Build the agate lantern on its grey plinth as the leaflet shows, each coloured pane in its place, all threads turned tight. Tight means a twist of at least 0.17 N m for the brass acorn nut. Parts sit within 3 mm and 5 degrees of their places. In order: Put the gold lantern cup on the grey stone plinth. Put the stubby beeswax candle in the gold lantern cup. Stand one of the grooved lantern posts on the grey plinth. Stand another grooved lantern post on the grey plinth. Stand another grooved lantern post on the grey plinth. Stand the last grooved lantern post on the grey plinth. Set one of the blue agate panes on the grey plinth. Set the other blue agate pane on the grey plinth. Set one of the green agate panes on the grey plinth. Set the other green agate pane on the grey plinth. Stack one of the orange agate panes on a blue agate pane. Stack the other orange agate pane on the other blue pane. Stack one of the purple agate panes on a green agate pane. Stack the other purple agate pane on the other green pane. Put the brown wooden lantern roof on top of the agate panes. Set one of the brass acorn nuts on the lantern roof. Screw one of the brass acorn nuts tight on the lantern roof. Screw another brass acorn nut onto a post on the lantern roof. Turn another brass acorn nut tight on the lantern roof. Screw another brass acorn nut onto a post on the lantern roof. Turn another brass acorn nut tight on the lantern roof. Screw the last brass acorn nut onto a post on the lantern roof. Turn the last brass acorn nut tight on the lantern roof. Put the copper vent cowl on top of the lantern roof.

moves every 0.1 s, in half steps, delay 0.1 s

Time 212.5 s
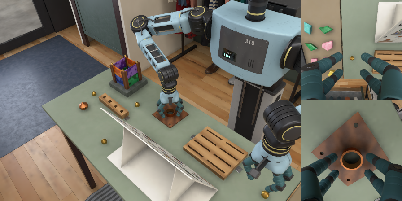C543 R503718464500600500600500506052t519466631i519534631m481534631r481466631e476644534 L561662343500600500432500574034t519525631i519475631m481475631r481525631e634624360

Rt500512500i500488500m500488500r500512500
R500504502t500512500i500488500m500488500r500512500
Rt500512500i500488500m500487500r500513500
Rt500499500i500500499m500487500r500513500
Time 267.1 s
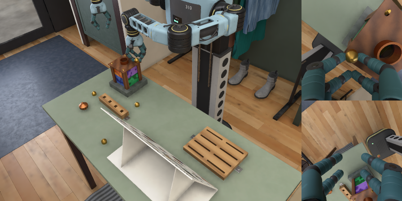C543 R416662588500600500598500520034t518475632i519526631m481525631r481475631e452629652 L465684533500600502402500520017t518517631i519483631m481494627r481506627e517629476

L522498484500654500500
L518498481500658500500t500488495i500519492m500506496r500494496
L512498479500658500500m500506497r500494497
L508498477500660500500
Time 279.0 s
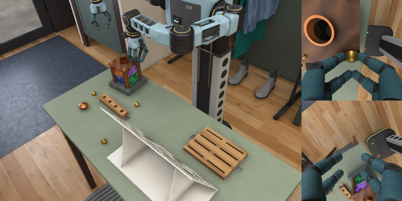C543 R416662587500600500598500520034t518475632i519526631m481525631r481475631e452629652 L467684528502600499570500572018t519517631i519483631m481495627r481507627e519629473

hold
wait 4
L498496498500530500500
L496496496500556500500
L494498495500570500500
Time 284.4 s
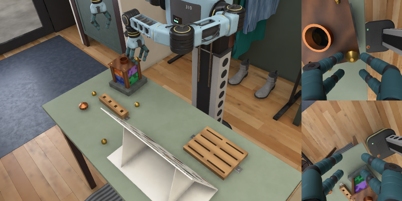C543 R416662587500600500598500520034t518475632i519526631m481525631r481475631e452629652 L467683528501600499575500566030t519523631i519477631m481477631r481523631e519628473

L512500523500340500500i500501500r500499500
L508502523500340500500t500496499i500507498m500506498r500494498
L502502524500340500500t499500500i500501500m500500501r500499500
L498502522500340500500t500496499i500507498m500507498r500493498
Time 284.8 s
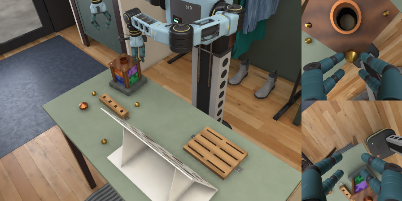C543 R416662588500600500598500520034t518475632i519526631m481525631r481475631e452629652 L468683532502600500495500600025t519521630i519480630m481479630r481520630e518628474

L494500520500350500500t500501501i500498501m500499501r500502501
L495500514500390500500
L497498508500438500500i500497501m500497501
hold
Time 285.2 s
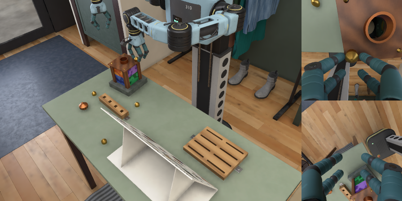C543 R416662588500600500598500520034t518475632i519526631m481525631r481475631e452629651 L467683535501600501428500570026t519522631i519479631m481480631r481521631e517627476

hold
hold
hold
Lt500494500i500505500m500505500r500495500
hold
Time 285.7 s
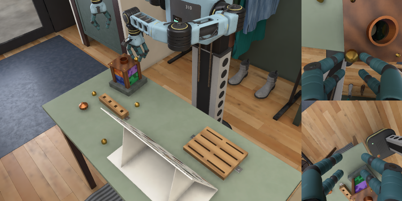C543 R416662587500600500598500520034t518475632i519526631m481525631r481475631e452629652 L467683535501600501424500565028t519522631i519478631m481479631r481522631e517627476

Lt500494500i500505500r500495500
Lt500498500i500502500m500501500r500499500
Lt500494497i500510496m500507497r500493497
Lt500489495i500518493m500515494r500485494
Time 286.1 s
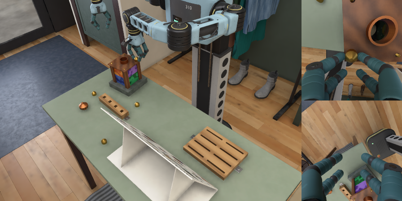C543 R416662588500600500598500520034t518475632i519526631m481525631r481475631e452629652 L467683535501600501424500565021t519518632i519481632m481484631r481516631e517627476

L504500498500508500500t500485493i500523490m500519491r500481491
L509498495500548500500m500514494r500486494
L513498489500586500500t500486495r500491496
L513496489500582500500
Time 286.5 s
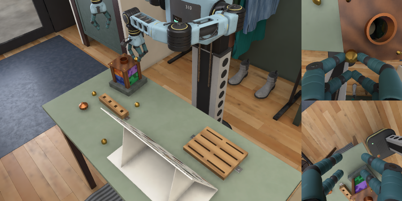C543 R416662588500600500598500520034t518475632i519526631m481525631r481475631e452629652 L467684535502600501433500574018t519516630i519482631m481494626r481506627e517627476

hold
L506496497500524502500
hold
hold
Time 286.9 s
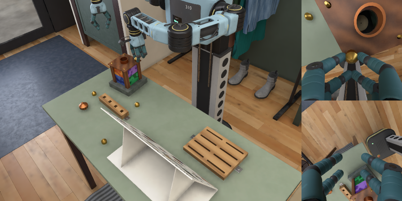C543 R416662587500600500598500520034t518475632i519526631m481525631r481475631e452629652 L468683533502600501458500591018t520516631i519482631m481494627r481506627e518628475

hold
Lt499484493i500525488m500511494r500489494
Lt499477489i500535480m500521487r500479487
L504498500500502500500t499476488i501536479m500522486r500478486
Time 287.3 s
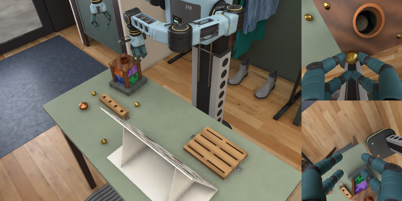C543 R416662587500600500598500520034t518475632i519526631m481525631r481475631e452629652 L468683533502600501458500591017t519516631i519483631m481494627r481506627e518628475

L504498498500520500500t499477489i501534481m500521487r500479487
L507496495500540500500t499483493i501526488m500513494r500487494
L507496493500552500500t499487496i501520492m500507497r500493497
L507498493500550500500t499485494i501524489m500510495r500490495
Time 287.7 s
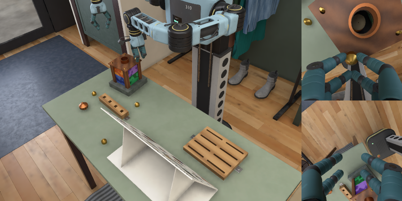C543 R416662587500600500598500520034t518475632i519526631m481525631r481475631e452629652 L468683533502600500470500595015t519515630i519483631m481495627r481505627e518628475

L507498495500540500500t499483493i501527487m500514492r500486492
L506498497500530500500t499481491i501530484m500518489r500482489
Lt499479489i501533481m500520487r500479487
Lt499477487i501535478m500523484r500477484
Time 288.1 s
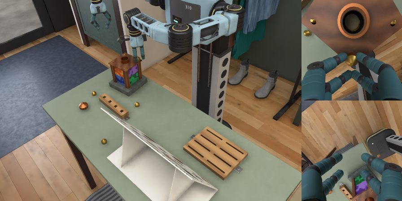C543 R416662587500600500598500520034t518475632i519526631m481525631r481475631e452629652 L468683532502600500491501600014t519514630i519484631m481495627r481505627e518628474

Lt499477488i501535479m500523485
Li501528482m500524484r500476484
L514496501i500524484
Lt500485493
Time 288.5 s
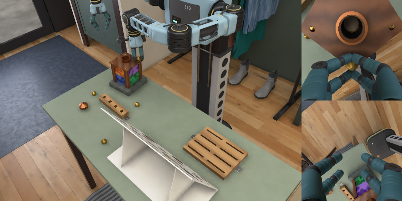C543 R416662587500600500598500520034t518475632i519526631m481525631r481475631e452629652 L467684532502600500493500600000t519505626i519495627m481495627r481505627e518628474

L508498501t500504504i500496504m500496504r500504504
Lt500504504
Lt500502504i500498504m500497504r500502504
Lt499499502i500495502m500501502r500499502
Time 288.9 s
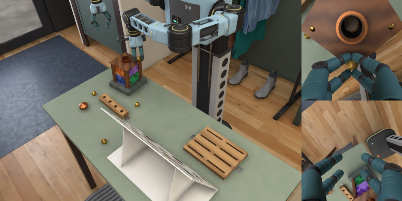C543 R416662588500600500598500520034t518475632i519526631m481525631r481475631e453629652 L467683532502600500494500600000t519508629i519491630m481492630r481508630e518628474

Lt499498501m500503501r500496501
Lt499499500i500503499m500503499r500497499
Lt499491495i500518492m500516491r500484491
L508502499t499483489i500530482m500528481r500472480
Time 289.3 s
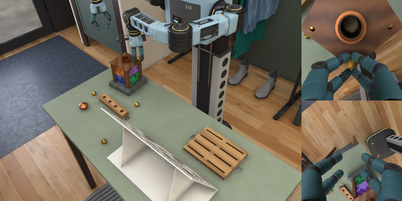C543 R416662588500600500598500520034t518475632i519526631m481525631r481475631e452629652 L467683532502600500494500600000t519506631i519490631m481493631r481506631e518627475

L504498500500500500500t499479486i500535476m500532476r500467475
Li500532477r500469476
hold
Lt499482488i500530477m500529477r500471476
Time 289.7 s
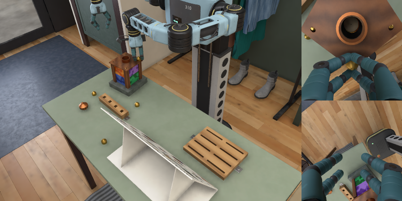C543 R416662587500600500598500520034t518475632i519526631m481525631r481475631e452629652 L467683532502600500494500600000t519504629i519494630m481495630r481504630e518628475

Lt499483488
Lt499485489i500527479m500526479r500474479
Lt500497495i500513490m500512490r500488490
Lt500513501i500491500m500490500r500510500
L508498501t500521504i500480503m500479503r500522503
Lt500520504i500479504m500479504
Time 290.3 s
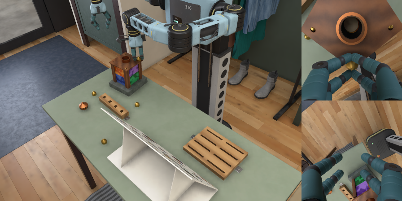C543 R416662587500600500598500520034t518475632i519526631m481525631r481475631e452629652 L467683532502600500494500600002t519510628i519492628m481492628r481508628e518627475

Lt500512502i500483503m500486502r500515502
Lt500503500i500492501r500505500
Lt500499500i500499500m500499500
Li500503500m500501500r500499500
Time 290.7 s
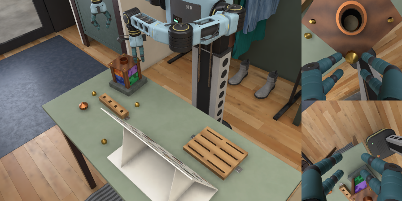C543 R417662588500600500598500520034t518475632i519526631m481525631r481475631e452629652 L468683532502600500494500600036t519526631i519474631m481475631r481525631e518628475

Lt499498500m500502500r500498500
Li500503500
Lt500498500m500502500
hold
Lt500499500i500501500r500499500
L504498500
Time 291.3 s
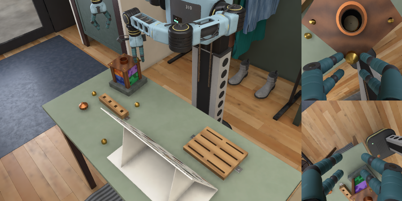C543 R416662588500600500598500520034t518475632i519526631m481525631r481475631e452629652 L467683532502600500494500600029t519522631i519477631m481477631r481523631e518628475

L510500501500498500500t500499500i500501499m500501500r500499500
L512500501
Li500501500
L506500501500498500500
hold
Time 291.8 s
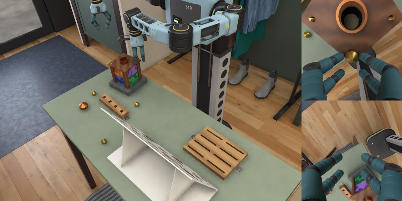C543 R416662588500600500598500520034t518475632i519526631m481525631r481475631e452629652 L468683532502600500493500600027t519522631i519478631m481478631r481522631e518628474

hold
hold
Lt500495500i500505500m500504500r500496500
L504498498
Lt500495500i500505500m500504500r500496500
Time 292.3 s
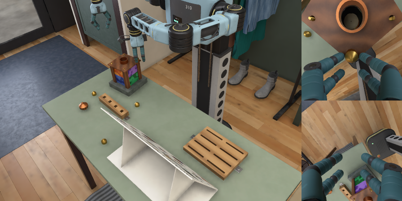C543 R416662588500600500598500520034t518475632i519526631m481525631r481475631e452629652 L468683532502600500492500600025t519521631i519479631m481479631r481522631e518628474

Lt500501500i500501500m500504501r500496501
Lt500501500m500504501r500496501
Li500500499m500504500r500496500
Lm500506500r500494500
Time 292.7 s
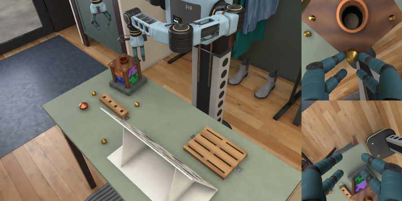C543 R416662588500600500598500520034t518475632i519526631m481525631r481475631e452629652 L469683532502600500492500600023t519520631i519481632m481484631r481517631e518628474

Lm500506500r500494500
Lm500505500r500495500
Lm500506500r500494500
Lm500506500r500494500
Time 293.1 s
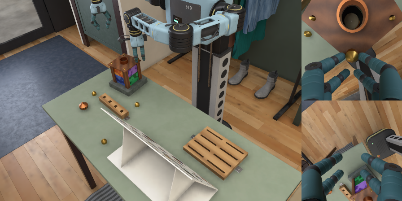C543 R416662588500600500598500520034t518475632i519526631m481525631r481475631e452629652 L469683532502600500492500600023t519520631i519480631m481489631r481511631e518628474

Lr500494500
Lt500491497i500512496m500510495r500490495
Lt500482493i500525489m500523486r500478486
Lt500475488i500536480m500533475r500468475
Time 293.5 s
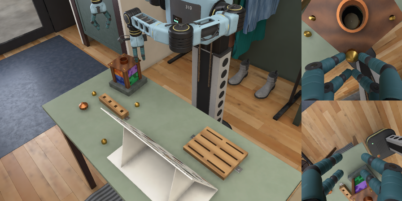C543 R416662588500600500598500520034t518475632i519526631m481525631r481475631e452629652 L469683532502600500492500600020t519518631i519482631m481494631r481506631e518628474

Lt500476488i500535480
L504498500502504500500t500476488i500536479m500532475r500468476
L504498498502518500500
L502498496500530500500t500477489m500532476
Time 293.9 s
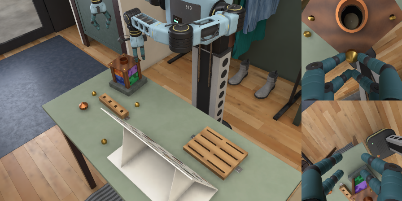C543 R416662587500600500598500520034t518475632i519526631m481525631r481475631e452629652 L469683532502600500495500600017t519516630i519483630m481495630r481505630e518628474

L503496494500540502500
L503496494500538502500
hold
L502496498500514500500
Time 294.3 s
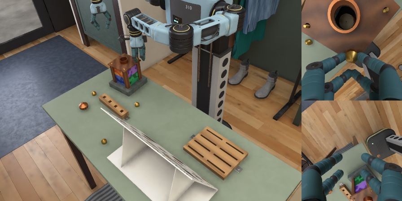C543 R416662587500600500598500520034t518475632i519526631m481525631r481475631e452629652 L469683531502600500513500599017t520516630i519483630m481495630r481505630e518628474

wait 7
L502494500
hold
hold
L504492500t499486494i501523489m500521487r500479487
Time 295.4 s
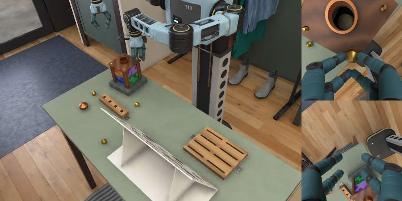C543 R416662587500600500598500520034t518475632i519526631m481525631r481475631e452629652 L468683531503600499516500599017t520516630i519483630m481495630r481505630e518628474

Lt500498499i500504499m500504498r500496498
Lt500502500i500498500m500498500r500502500
L504492500t500504500i500497500m500496500r500504500
Lt500507500i500494499m500490500r500510500
Lt499508500i500493499m500486500r500514500
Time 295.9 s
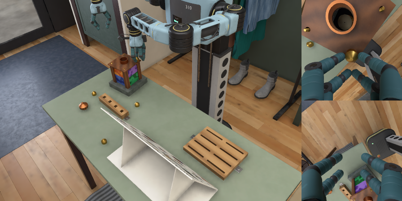C543 R417662588500600500598500520034t518475632i519526631m481525631r481475631e452629652 L469682531502600499517500599026t520521630i519479631m481491631r481509630e518627474

Lt499504501i500494500
Lt499499500i500500501m500491500r500509500
Lt499497500i500503500
Lt500498500i500504500
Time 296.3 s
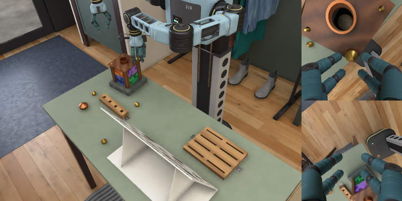C543 R416662587500600500598500520034t518475632i519526631m481525631r481475631e452629652 L468682531502600499517500599033t519524631i519475631m481479631r481521631e518627474

L504500498i500502500
L504502498
hold
hold
hold
